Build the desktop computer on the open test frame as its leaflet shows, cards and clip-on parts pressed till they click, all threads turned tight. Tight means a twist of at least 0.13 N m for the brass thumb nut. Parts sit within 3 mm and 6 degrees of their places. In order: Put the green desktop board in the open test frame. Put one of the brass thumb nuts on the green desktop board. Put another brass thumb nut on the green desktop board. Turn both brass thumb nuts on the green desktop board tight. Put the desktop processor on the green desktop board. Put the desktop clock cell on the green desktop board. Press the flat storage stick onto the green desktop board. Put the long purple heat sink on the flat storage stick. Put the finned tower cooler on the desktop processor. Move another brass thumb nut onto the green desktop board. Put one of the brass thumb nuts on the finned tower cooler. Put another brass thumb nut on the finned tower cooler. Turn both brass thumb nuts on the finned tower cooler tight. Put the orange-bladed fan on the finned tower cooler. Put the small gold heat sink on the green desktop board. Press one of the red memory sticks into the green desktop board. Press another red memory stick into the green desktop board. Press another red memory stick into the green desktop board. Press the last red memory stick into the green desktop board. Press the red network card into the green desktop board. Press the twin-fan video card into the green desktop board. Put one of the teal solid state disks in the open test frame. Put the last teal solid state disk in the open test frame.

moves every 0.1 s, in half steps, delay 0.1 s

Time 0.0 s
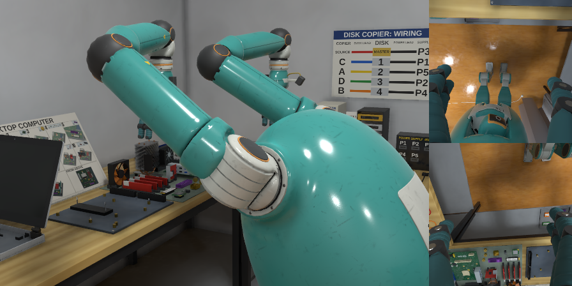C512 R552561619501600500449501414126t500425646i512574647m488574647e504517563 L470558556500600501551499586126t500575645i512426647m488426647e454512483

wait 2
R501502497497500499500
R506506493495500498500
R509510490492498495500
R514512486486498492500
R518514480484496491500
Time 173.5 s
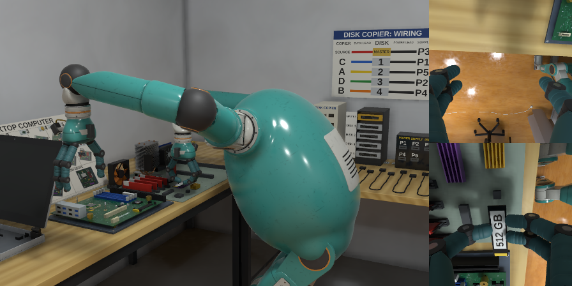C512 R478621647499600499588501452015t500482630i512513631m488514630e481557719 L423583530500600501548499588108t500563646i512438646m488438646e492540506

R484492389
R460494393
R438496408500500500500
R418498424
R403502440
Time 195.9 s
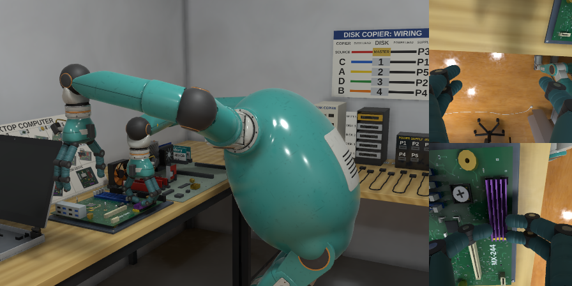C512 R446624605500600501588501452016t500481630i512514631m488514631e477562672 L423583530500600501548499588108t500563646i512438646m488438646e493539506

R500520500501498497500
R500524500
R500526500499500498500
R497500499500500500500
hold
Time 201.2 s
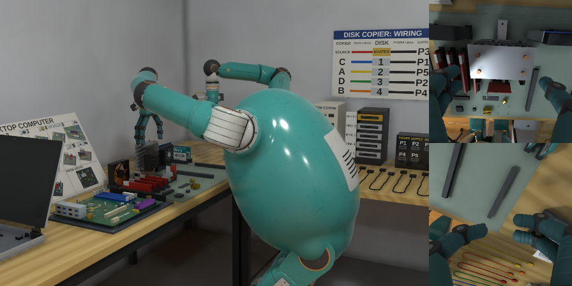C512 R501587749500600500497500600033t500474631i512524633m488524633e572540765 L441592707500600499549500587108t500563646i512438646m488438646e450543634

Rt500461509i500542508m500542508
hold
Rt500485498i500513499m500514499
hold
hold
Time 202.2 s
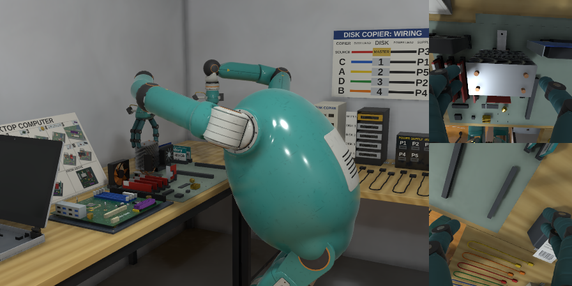C512 R501587749500600500497500600108t500437646i512562647m488562647e572540765 L436597710499600501549500587108t500563646i512438646m488438646e452547636

Rt500505500i500489500m500489500
Rt500505500i500488500m500488500
Rt500506500i500489500m500489500
Rt500508500i500489500m500489500
Rt500508500i500488500m500488500
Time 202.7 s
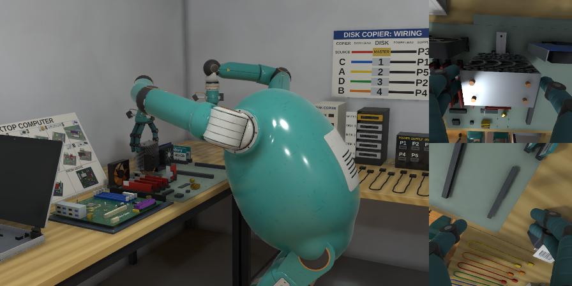C512 R501587748500600500497500600085t500445646i512547647m488547647e572540765 L436599710499600501549500587108t500563646i512438646m488438646e452548636

Rt500509500i500488500m500488500
Rt500509500i500488500m500488500
Rt500509500i500488500m500488500
Rt500510500i500488500m500488500
Rt500512500i500489500m500489500
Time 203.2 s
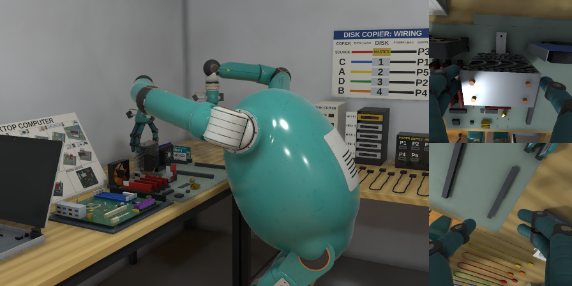C512 R501587749500600500498500600054t500459646i512529647m488529647e572540765 L436599710499600501549500587108t500563646i512438646m488438646e452548636

Rt500512500i500494500m500494500
Rt500513500i500496500m500496500
Rt500506500
Rt500507498i500493498m500493498
Rt500504500i500499500m500499500
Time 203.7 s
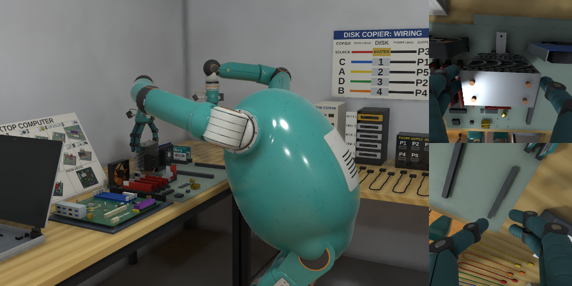C512 R501587749500600500498500600026t500476646i512519647m488519647e572540765 L436599710499600501549500587108t500563646i512438646m488438646e452548636

Rt500507498i500495498m500495498 Lt500494500i500506500m500506500
Rt500514495i500491496m500490496
Rt500501501i500502501m500502501 Li500506500m500506500
Rm500506502 Li500507501m500506501
Ri500507502 Lt500499500i500507500m500506500
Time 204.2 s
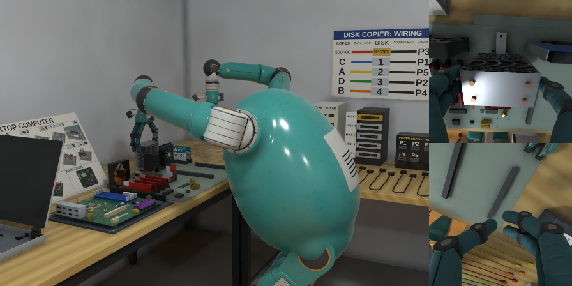C512 R501587749500600500498500600007t500487643i512511644m488511644e572540765 L436599710499600501549500587097t500558646i512443646m488444646e452548636

Lt500498500i500506500m500505500
Rt500499500 Lt500497500i500499500m500505500
Lt500496500i500498500m500505500
Lt500495500i500507500
Lt500481500i500519500m500517500
Lt500466497i500528498m500528498
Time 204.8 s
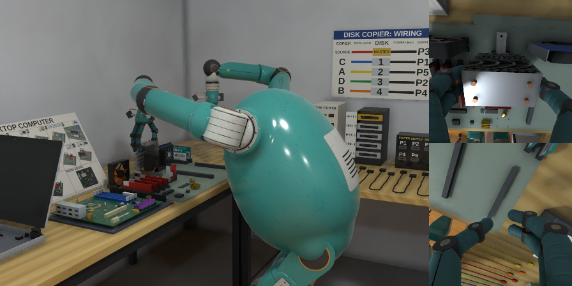C512 R501587749500600500498500600020t500481646i512518646m488518647e572540765 L435599710499600501549500587088t500555645i512449646m488449646e452548636

Lt500461495i500530497m500531497
L501496502t500460494i500532496m500532496
L500488500t500460493
L502478499
L502466499
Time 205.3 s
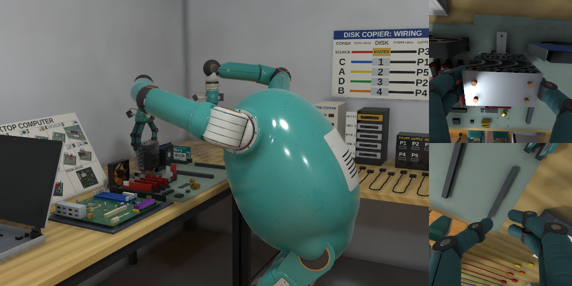C512 R501587749500600500498500600020t500481646i512518646m488518647e572540765 L435598710499600501549500587085t500553645i512451646m488451647e452548637

L498450494
L493430481
L488416464
L483412444
L476422426
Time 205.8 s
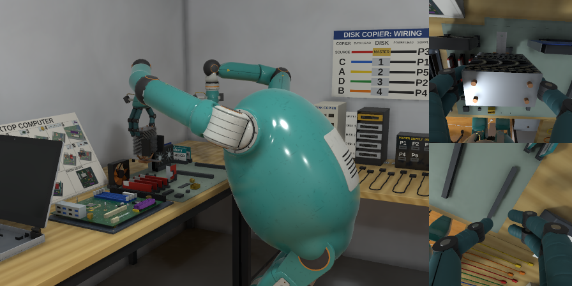C512 R501587749500600500497500600020t500481646i512518646m488518647e572540765 L434582704499600501549500587085t500553645i512450646m488451647e452540634

L471444406
L465468391e446478392
L464486387e451492386
L464496387e460500387
L464500387e469504390
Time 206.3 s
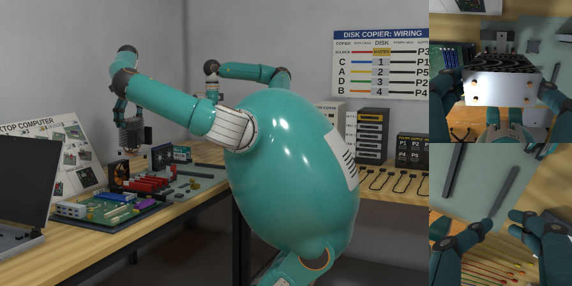C512 R501587748500600500498500600020t500481646i512518646m488518647e572540765 L426572677499600501549499587085t500553645i512450646m488451647e439533609

L464496387e479504393
L464496387e486506396
L463500386e494508398
L464506387e501510399
L466512387e508510401
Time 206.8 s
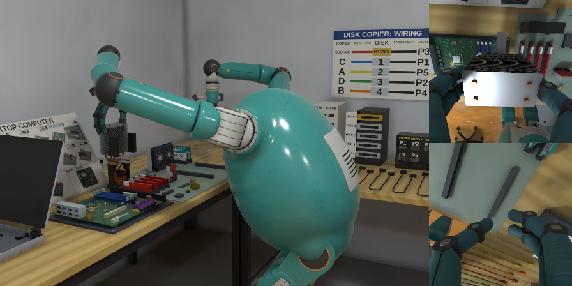C512 R501587749500600500498500600020t500481646i512518646m488518647e572540765 L416572647499600501549499587085t500553645i512450646m488451647e434534579

L467516389
L465522389
L466530393
L472538408
L481548439
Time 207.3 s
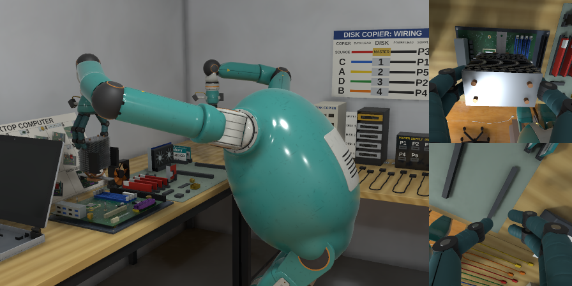C512 R501587748500600500498500600020t500481646i512518646m488518647e572540765 L407579617499600501549499587085t500553645i512450646m488451647e438539553

L490544467
L496522489
hold
hold
hold
hold
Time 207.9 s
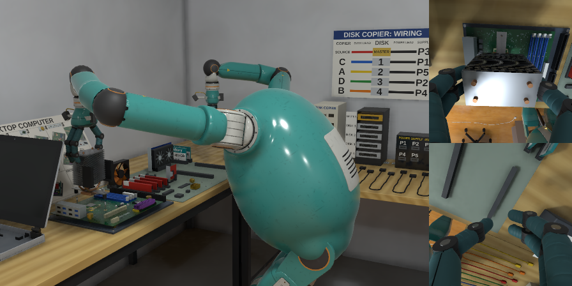C512 R501587748500600500498500600020t500481646i512518646m488518647e572540765 L405587611500600501549499587085t500553645i512450646m488451647e440542546

hold
L499498498501500497500
L497500497503500497500
hold
L500502500
L500504500
L500508500
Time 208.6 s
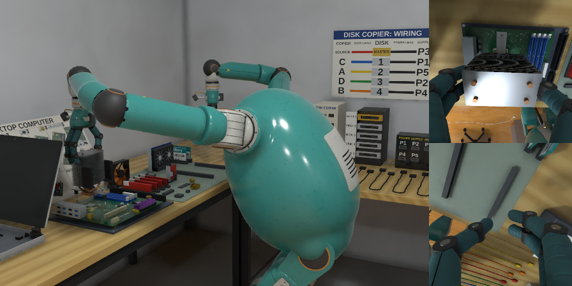C512 R501587748500600500497500600020t500481646i512518646m488518647e572540765 L404587611501600502549497587085t500553645i512450646m488451647e440543545

L500508500
L502508499
L500508500
L500510500
L500510500
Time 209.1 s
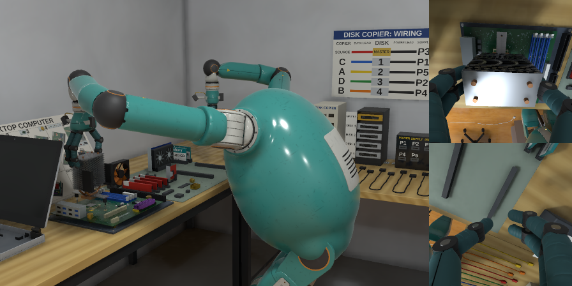C512 R501587748500600500497500600020t500481646i512518646m488518647e572540765 L404590611501600502549498587085t500553645i512450646m488451647e440544545

L502510499
L502508499
L500508500
L500508500
L501508502
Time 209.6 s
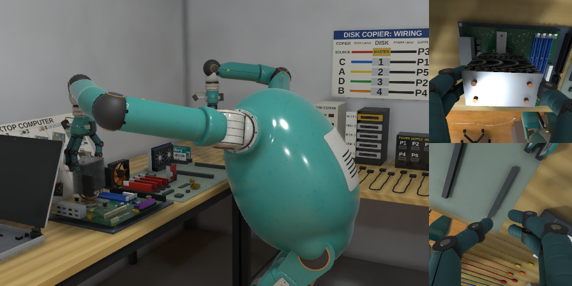C512 R501587748500600500498500600020t500481646i512518646m488518647e572540765 L404593610501600502548498587085t500553645i512450646m488451647e440545544

L500508500
L500506500
L500504500
L500502500
L500504500
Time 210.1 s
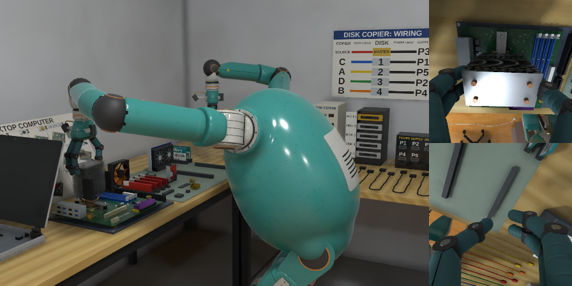C512 R501587748500600500498500600020t500481646i512518646m488518647e572540765 L404596611501600502549498587085t500553645i512450646m488451647e440546544

L500504500e502494499
L500498500
hold
hold
hold
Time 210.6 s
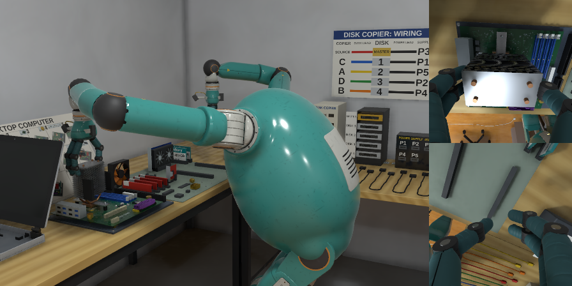C512 R501587748500600500497500600020t500481646i512518646m488518647e572540765 L404596611501600502549498587086t500553645i512450646m488450647e440545544

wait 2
L500500500t500470497i500525498m500525498
Lt500490500i500508500m500509500
Lt500501500i500499500m500499500
Lt500502500i500498500m500498500
Lt500502500i500497500m500497500
L500498500t500503500i500496500m500496500
Lt500508500i500491500m500491500
Lt500506500i500493500m500493500
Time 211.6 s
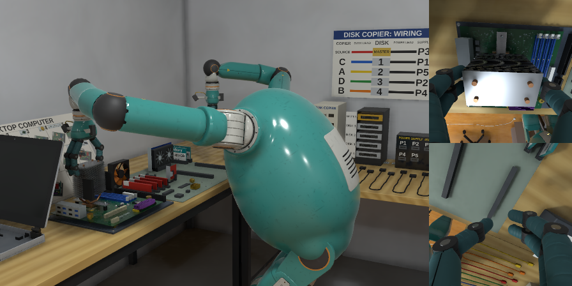C512 R501587749500600500497500600020t500481646i512518646m488518647e572540765 L404596611501600502549498587095t500558645i512446646m488446647e440545544

Lt500502500
Li500499500
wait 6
L500494500
L500470500
L502450499
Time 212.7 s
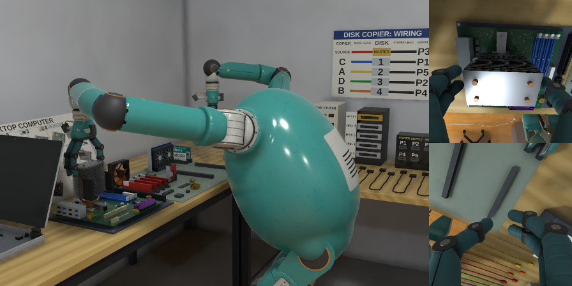C512 R501587749500600500498500600020t500481646i512518646m488518647e572540765 L404595610501600502549498587104t500561645i512440647m488440647e440545544

L503462501
hold
hold
hold
L516474513499496498500t500491500i500509500m500508500
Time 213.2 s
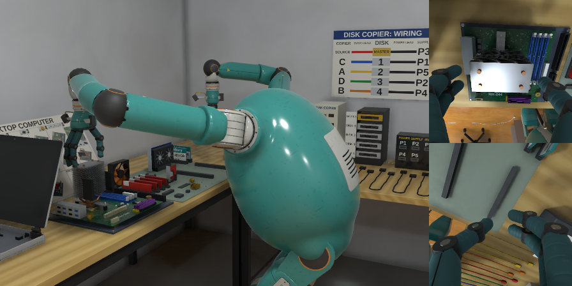C512 R501587749500600500498500600020t500481646i512518646m488518647e572540765 L405589611501600502549498587104t500561645i512440647m488440647e440543545

L536450533497492499500t500487500i500512500m500512500
L562456556497488499500i500512500m500512500
L581480572495484498500t500494500i500512500m500512500
L590494579494480496500t500496500i500512500m500512500
L590498581495480498500t500496500i500512500m500512500
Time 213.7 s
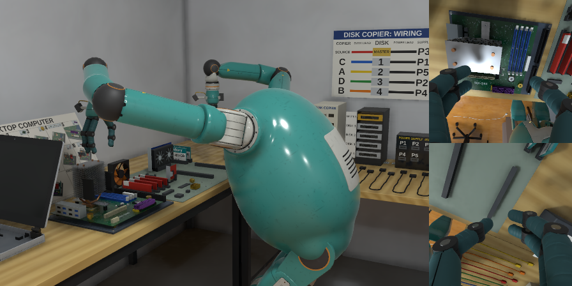C512 R501587748500600500498500600020t500481646i512518646m488518647e572540765 L417581621502600500541499591078t500549645i512454647m488454647e438539552

L588500580495482498500t500493500i500512500m500512500
L589500582497482497500t500491500i500512500m500512500
L590502581497480497500t500490500i500512500m500512500e493478584
L590500581495480498500t500488500i500512500m500512500
L590500581495480498500t500488500i500505500m500505500
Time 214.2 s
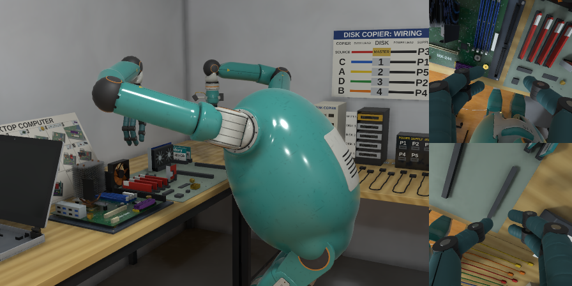C512 R501587748500600500497500600020t500481646i512518646m488518647e572540765 L441581643505600496524503597050t500539645i512472647m488472647e434536572

L590500581497480497500t500488500i500505500m500505500
L590502581497480497500t500495500i500501500m500501500
L590502579495482498500t500493498i500509498m500509498
L590504581495482498500t500497500i500501500m500502500
L590510579495480498500t500496500e542484600
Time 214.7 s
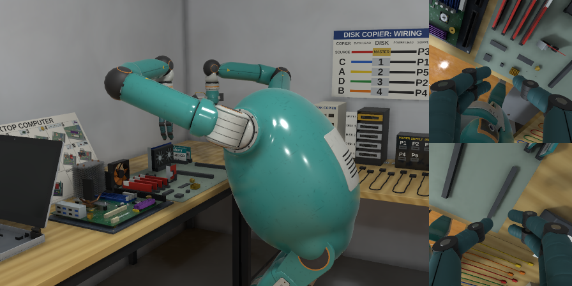C512 R501587748501600500497500600020t500481646i512518646m488518647e572540765 L466581665508599491506508599027t500525645i512481646m488480646e437531600

L587528576495480498500t500493498i500505498m500505498
L580548570496480500500t500483493i500514495m500513495
L571570563494480500500t500500501i500498501m500498501
L562584556494480500500t500506503
L558594551495480498500
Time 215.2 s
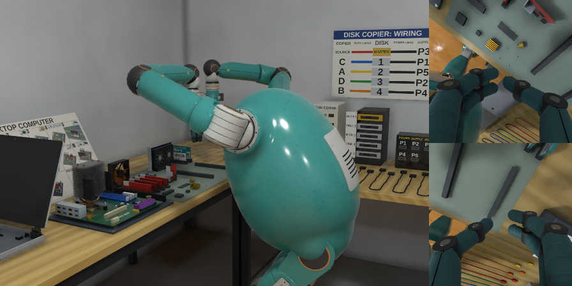C512 R501587749500600500497500600020t500481646i512518646m488518647e572540765 L488591685510599487487515598006t500512641i512489644m488489644e448532626

L554592548496480500500
L548582542496484500500
L538564533497488499500m500499500
L520536518500492500500
L507512506
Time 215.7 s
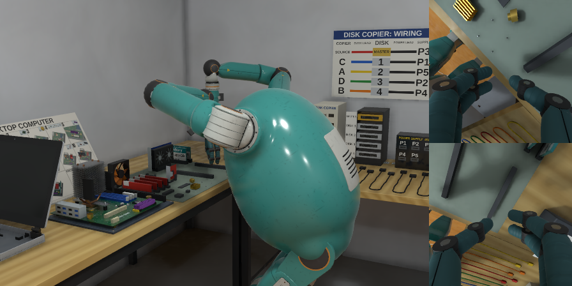C512 R501587749500600500497500600020t500481646i512518646m488518647e572540765 L501613697513598483472520594022t500520645i512481647m488481647e458544642

hold
hold
B500500501
B501499511
B504497528
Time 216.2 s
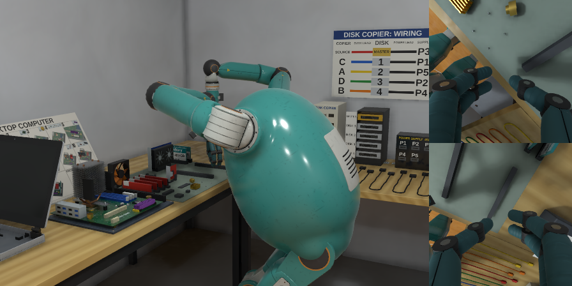C512 R500587748500600500497500600020t500481646i512518646m488518647e572540765 L502615697513598484470520594023t500520645i512481647m488481647e459545642

B506496545
B508495555
B508495557
B507496551
B505497537
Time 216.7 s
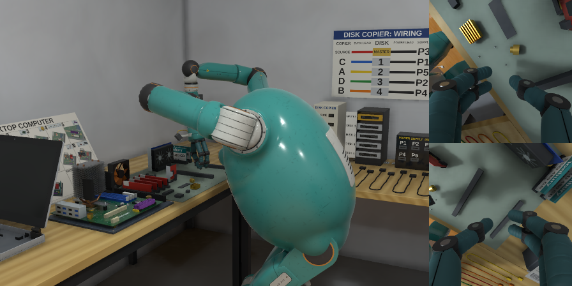C512 R477587741501600500479500598020t500481646i512518646m488518647e547540770 L487615690516598486454519587023t500520645i512481647m488481647e455545630

B503498518
hold
hold
hold
hold
